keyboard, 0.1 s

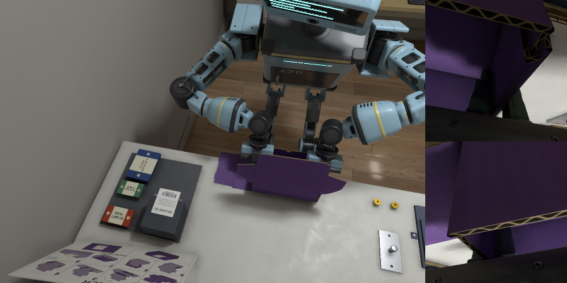R 83 973 489, -11 84 -53, 98 -1 -22, 3. L 300 959 432, -11 87 -49, 97 0 -22, 15. Base. Camera 1812, -6 83 55, 100 7 0

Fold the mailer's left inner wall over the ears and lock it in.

R> x3 L> f2 s1 k1 j1 x4
